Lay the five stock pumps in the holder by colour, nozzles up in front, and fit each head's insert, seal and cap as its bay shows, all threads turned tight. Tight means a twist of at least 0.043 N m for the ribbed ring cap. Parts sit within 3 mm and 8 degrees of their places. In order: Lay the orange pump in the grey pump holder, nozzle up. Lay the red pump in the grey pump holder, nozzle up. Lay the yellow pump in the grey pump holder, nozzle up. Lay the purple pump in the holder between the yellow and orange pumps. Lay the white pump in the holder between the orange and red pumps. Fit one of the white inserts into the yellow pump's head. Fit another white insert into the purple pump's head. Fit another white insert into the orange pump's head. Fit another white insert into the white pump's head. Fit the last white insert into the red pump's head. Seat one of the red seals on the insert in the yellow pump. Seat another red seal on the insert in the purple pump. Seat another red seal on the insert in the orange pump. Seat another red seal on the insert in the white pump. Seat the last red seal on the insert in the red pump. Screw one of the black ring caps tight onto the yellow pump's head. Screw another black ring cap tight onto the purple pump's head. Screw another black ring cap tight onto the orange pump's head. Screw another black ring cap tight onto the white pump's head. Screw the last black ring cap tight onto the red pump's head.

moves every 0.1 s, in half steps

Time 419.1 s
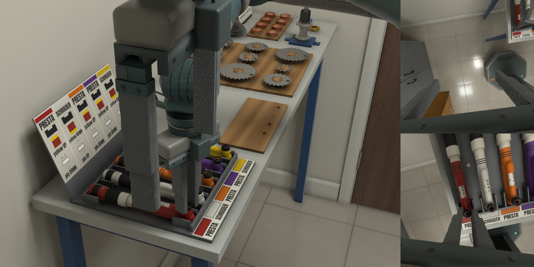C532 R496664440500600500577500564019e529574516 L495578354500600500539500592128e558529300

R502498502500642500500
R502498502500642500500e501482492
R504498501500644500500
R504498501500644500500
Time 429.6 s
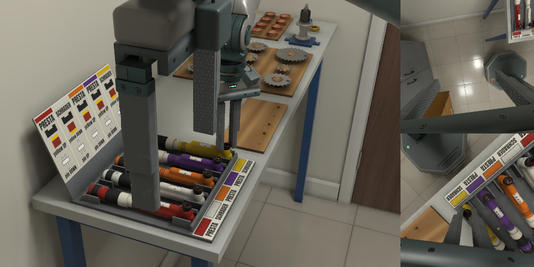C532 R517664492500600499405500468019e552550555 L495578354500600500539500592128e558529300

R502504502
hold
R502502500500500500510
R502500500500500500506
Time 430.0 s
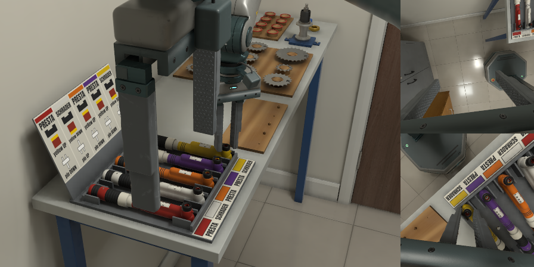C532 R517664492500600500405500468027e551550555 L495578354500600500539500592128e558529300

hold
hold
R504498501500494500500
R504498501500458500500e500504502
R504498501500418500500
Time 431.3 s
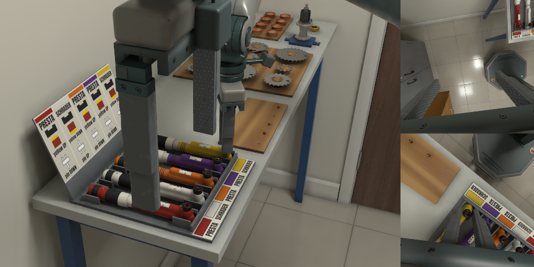C532 R517664492500600500521500402025e551556558 L495578354500600500539500592128e558529300

R504498503500360500500e500514508
R502498500500362500500
R502498500500362500500
R502500500500368500500e500516508
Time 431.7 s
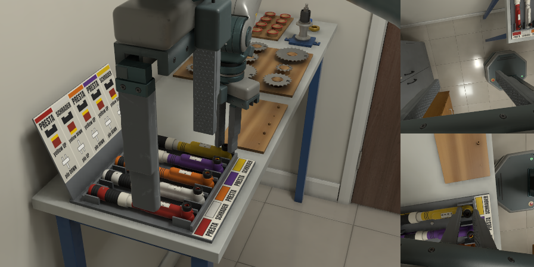C532 R517664492500600500582500443025e552558560 L495578354500600500539500592128e558529300

R504498501500404500500
R504498501500444500500
hold
hold
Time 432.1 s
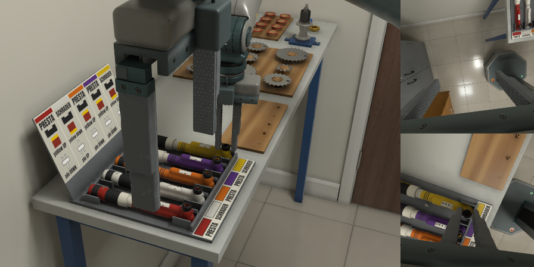C532 R517664492500600500598500482025e552559560 L495578354500600500539500592128e558529300

hold
R502498500498500500476
hold
hold
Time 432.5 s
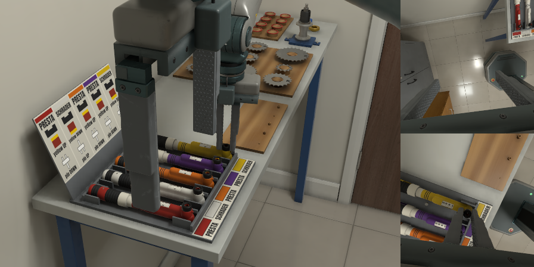C532 R517664492500600500598500482018e552559560 L495578354500600500539500592128e558529300

R502498500500500500500
R502500500500508500500
R502500500500544500500
R502498502500586500500e499488494
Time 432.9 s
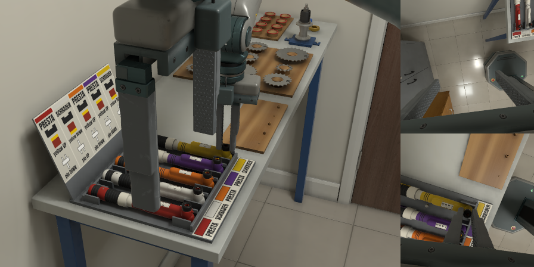C532 R517664492500600500596500472019e552559560 L495578354500600500539500592128e558529300

R502498502500620500500
R502498502500638500500
R502498500500644500500
R504500501500646500500e496482487
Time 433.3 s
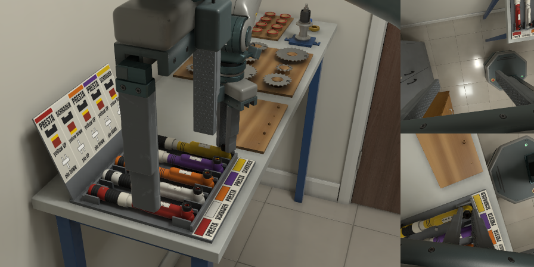C532 R517664492500600500554500416020e552557559 L495578354500600500539500592128e558529300

R502500500500646500500
R502498502500646500500
R502498500500646500500
R504498501500646500500e498482487
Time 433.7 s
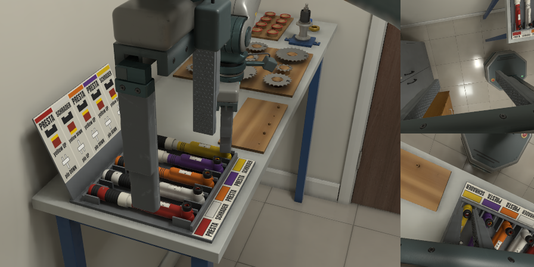C532 R517664492500600500478500402019e552555558 L495578354500600500539500592128e558529300

R504498501500646500500
R502498502500638500500
R502498502500604500500
hold
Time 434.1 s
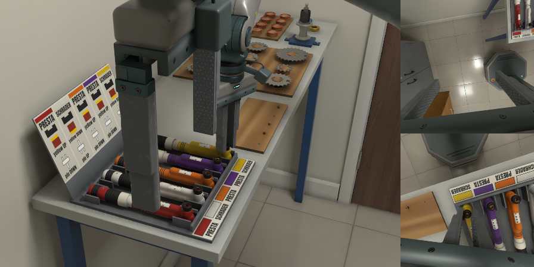C532 R517664492500600499422499437019e552552556 L495578354500600500539500592128e558529300

hold
hold
hold
hold
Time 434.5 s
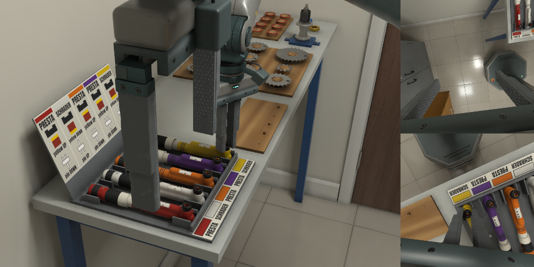C532 R517664492500600499419499442019e552552556 L495578354500600500539500592128e558529300

R504498503502502500510
R504498503502502500508
hold
R502498500500502500500
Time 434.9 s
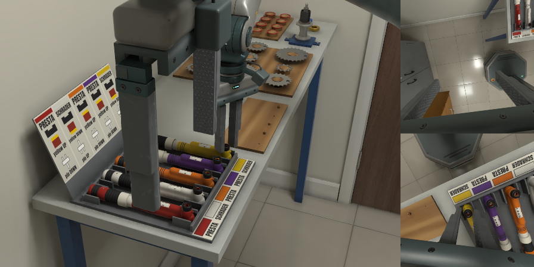C532 R517664492500600500418500443027e551551556 L495578354500600500539500592128e558529300

R502496500
R502484500
R502470500
R506458499
R511450498e514468499
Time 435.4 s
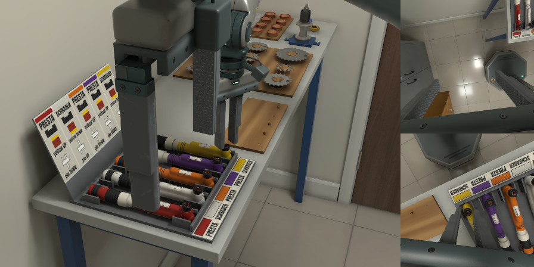C532 R517661492500600500418500443027e553549556 L495578354500600500539500592128e558529300

R515444497e518462499
R522436494500500500540e522456500
R530414489500500500540e530446502
R539394485500500500540e540434502
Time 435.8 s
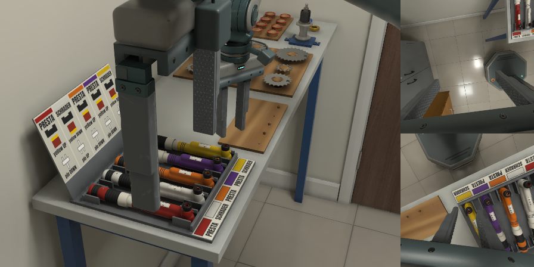C532 R519651491500600500418500443057e556542556 L495578354500600500539500592128e558529300

R546380484500500500540e548426503
R548378483500500500533e551428501
R543396486e545440500
R533420488e535456498
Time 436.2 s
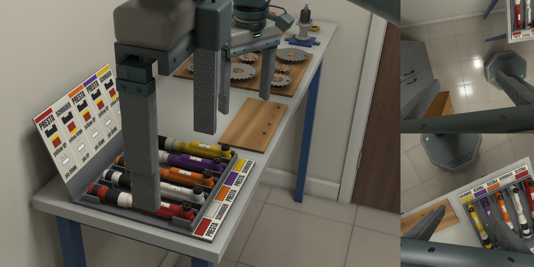C532 R526633489499600500418499443100e564530556 L495578354500600500539500592128e558529300

R522450494
hold
hold
hold
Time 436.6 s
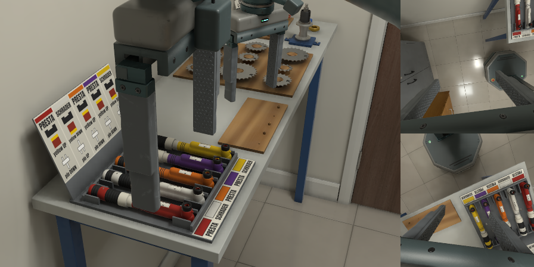C532 R528627488500600500418500443100e567527556 L495578354500600500539500592128e558529300

hold
hold
hold
hold
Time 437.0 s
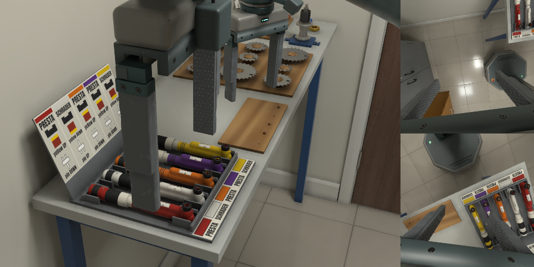C532 R528627488500600500418500443100e567527556 L495578354500600500539500592128e558529300

hold
hold
hold
hold
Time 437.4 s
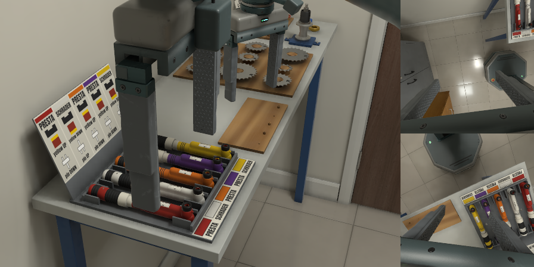C532 R528627488500600500418500443100e567527556 L495578354500600500539500592128e558529300

done
